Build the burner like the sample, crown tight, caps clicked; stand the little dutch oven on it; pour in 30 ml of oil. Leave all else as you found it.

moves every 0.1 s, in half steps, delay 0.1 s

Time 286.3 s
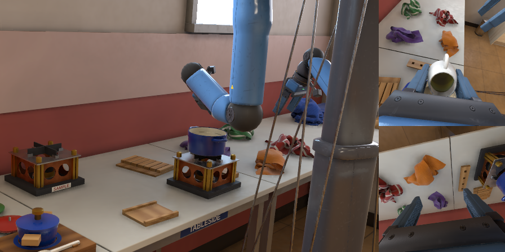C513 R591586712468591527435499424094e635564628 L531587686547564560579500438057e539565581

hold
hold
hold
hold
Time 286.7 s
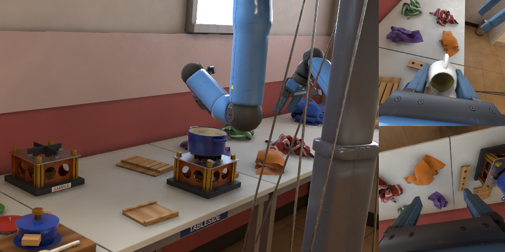C513 R591586712468591527435499424094e635564628 L531587686547565560579500438057e539565582

hold
hold
L496500495510502492500
L493498492518502486500
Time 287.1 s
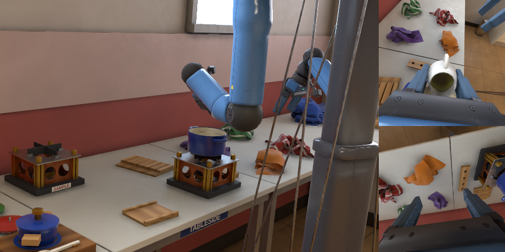C513 R591586712468591527435499424094e635564628 L530587686549562562578500438057e539565581

L496498493520500485500
L499496496518500486500
L500494500517500486500
L500494500517500486500
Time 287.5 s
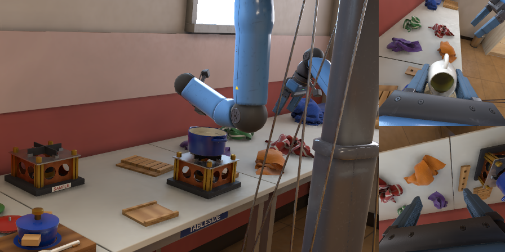C513 R591586712468591527435499424094e635564628 L530586685555546569578500438057e542564578

L502494499518500486500
L503494501518500486500
L500494500517500486500
L499492498517500486500
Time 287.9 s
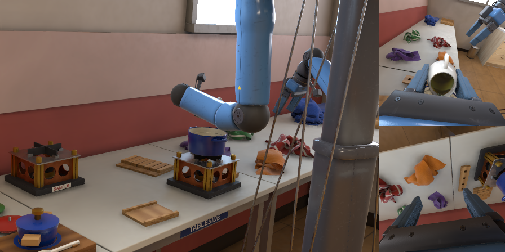C513 R591586712468591527435499424094e635564628 L530585685559530574578500438057e543564578

L499492498518500486500
L498492501518500486500
L497492499518500486500
L499492498517500486500
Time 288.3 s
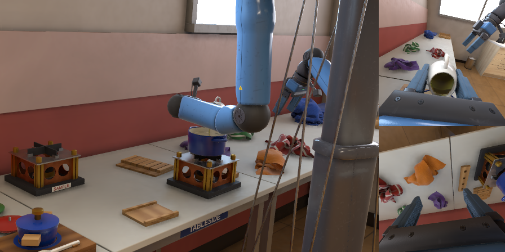C513 R591586712468591527435499424094e635564628 L529583685562510578578500438057e543564578

L499492498517500486500
L499490496517500486500
L499492496515500487500
L499494498513500489500
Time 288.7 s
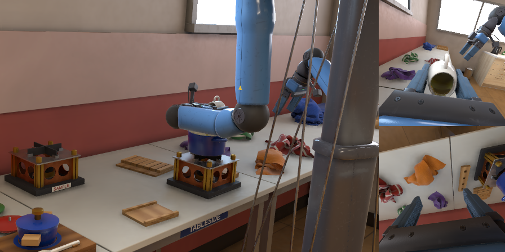C513 R591586712468591527435499424094e635564628 L529581684562496578578500438057e543564579

L499496498508500493500
hold
hold
hold
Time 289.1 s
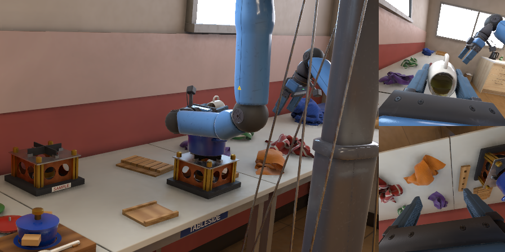C513 R591586712468591527435499424094e635564628 L529581684562492578578500438057e542564580

hold
hold
hold
hold
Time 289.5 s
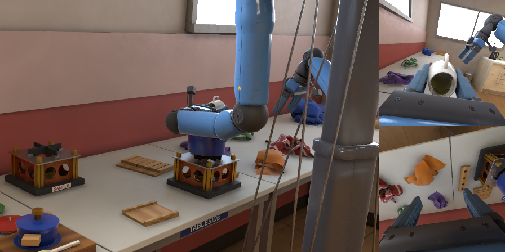C513 R591586712468591527435499424094e635564628 L529581684562492578578500438057e542564580

hold
hold
hold
hold
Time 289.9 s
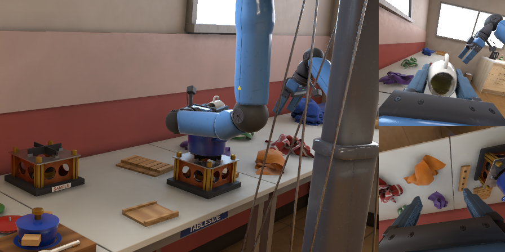C513 R591586712468591527435499424094e635564628 L529581684562492578578500438057e542564580

hold
hold
hold
hold
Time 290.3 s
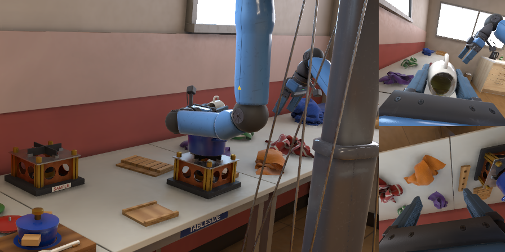C513 R591586712468591527435499424094e635564628 L529581684562492578578500438057e542564580

hold
hold
hold
L500500500499500503500
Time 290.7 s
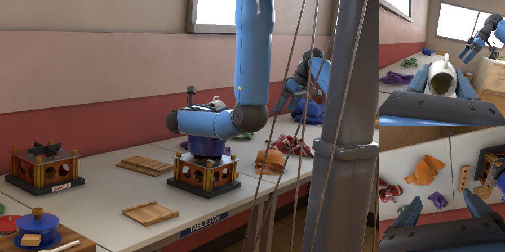C513 R591586712468591527435499424094e635564628 L529581684562492578578500438057e542564580

L503504501490500509500
L503508503480500515500
L503510503473500521500
L503510503472500524500
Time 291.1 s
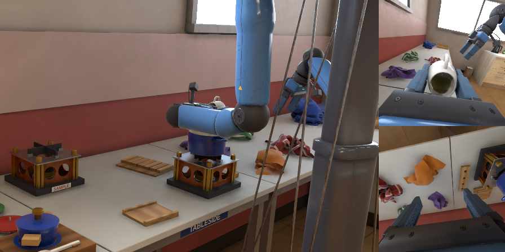C513 R591586712468591527435499424094e635564628 L530583685562509578578500438057e543564578

L501510504471500522500
L501510502471500522500
L500510500472500524500
L499508498472500524500
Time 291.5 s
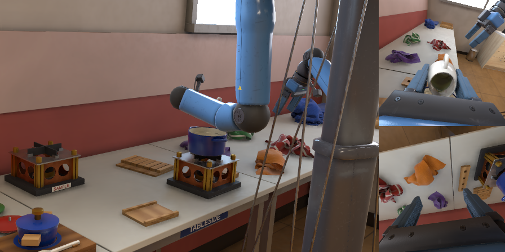C513 R591586712468591527435499424094e635564628 L530585685558537573578500438057e543564578

L500506500471500522500
L501504502471500522500
L506502506472502524500
L510500511472502524500
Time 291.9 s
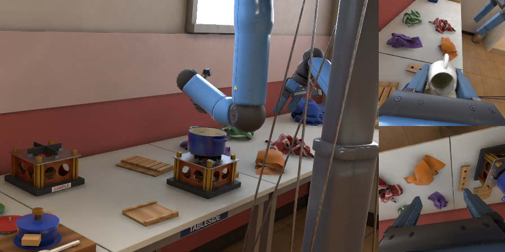C513 R591586712468591527435499424094e635564628 L531587686548564560578500437057e539565581

L513500515471500522500
L514500517471500522500
L513504515472500524500
L511506513472500524500
